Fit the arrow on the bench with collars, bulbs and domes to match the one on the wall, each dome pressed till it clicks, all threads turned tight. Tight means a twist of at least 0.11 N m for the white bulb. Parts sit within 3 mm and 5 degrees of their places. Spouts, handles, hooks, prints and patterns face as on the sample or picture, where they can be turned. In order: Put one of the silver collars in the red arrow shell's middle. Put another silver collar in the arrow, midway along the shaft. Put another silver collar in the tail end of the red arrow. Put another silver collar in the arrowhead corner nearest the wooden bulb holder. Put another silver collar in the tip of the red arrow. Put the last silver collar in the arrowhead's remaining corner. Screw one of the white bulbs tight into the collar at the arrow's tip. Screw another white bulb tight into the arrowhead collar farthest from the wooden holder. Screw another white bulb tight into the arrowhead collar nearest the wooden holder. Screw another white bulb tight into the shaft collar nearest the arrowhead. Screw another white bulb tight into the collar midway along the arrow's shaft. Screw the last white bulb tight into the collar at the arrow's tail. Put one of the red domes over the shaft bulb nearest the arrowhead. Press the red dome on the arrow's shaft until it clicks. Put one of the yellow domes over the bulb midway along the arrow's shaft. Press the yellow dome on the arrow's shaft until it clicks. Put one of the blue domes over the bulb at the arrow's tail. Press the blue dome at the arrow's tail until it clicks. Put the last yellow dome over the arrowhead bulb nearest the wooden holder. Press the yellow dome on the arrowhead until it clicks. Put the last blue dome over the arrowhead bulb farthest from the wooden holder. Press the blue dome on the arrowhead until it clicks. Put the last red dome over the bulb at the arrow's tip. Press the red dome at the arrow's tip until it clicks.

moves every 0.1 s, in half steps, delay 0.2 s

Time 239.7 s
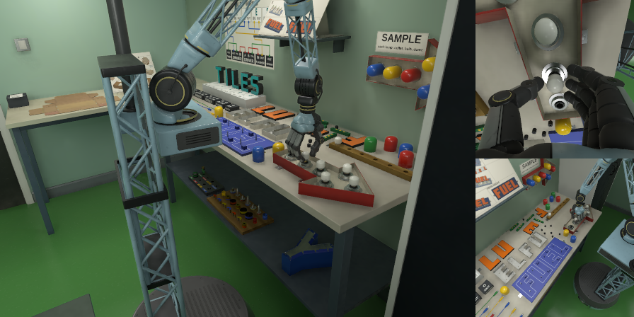C525 R565638557500600500406500466041t500467676i530531678m500531678r470531678e531464522

Rt500501500i500499500m500499500r500498500
Rt500504500i500496500m500495500r500495500
R500500500t500508500i500492500m500492500r500491500
Rt500510500i500490500m500489500r500489500
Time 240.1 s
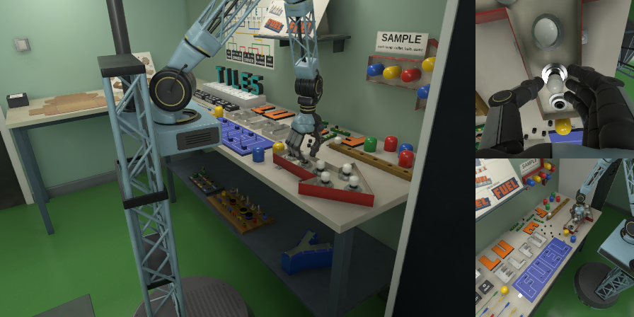C525 R565638557500600500406500467041t500467676i530530678m500531678r470530678e531464522

Rt500506500i500495500m500495500r500494500
Rt500499500i500495500m500500499r500495499
Rt500503499i500499500m500496499r500498499
Rt500512496i500495498m500491497r500494498
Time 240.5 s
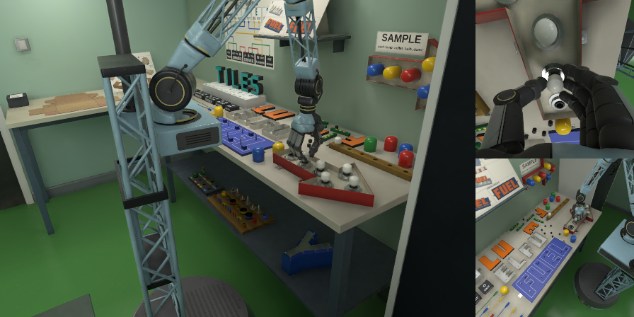C525 R565638557500600500406500467030t500473676i530521678m500526678r470520678e531464522

Rt500521492i500492497m500486496r500491497
Rt500524490i500490496m500485495r500490496
Ri500492497m500483495r500492497
R496498499500512500500
R496498499500528500500t500521492i500498500m500481495
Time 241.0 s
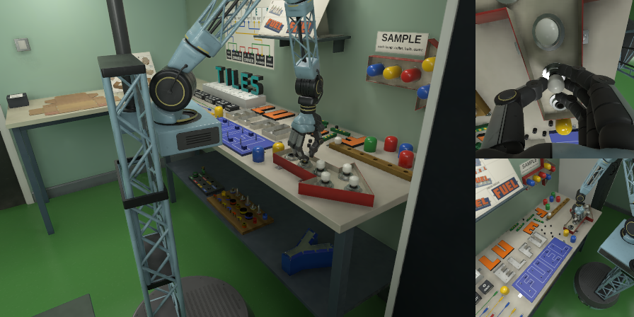C525 R565638557500600500406500467026t500477675i530511674m500526678r470510674e531464522

R496498499500558500500
R496498499500588500500m500481494
R494500498498604499500
R494500500498608499500t500518492m500481494
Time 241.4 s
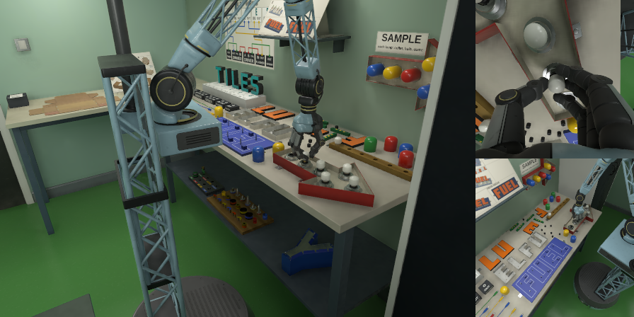C525 R566638557500600501400500496026t500478675i530510674m500527679r470508674e531463524

R496498501500610500500t500517493i500501501r500501501
R496498501500610500500m500482495e481494553
R495498503500608500500t500517493i500501500
R497498503498608499500t500516494i500501500m500483495
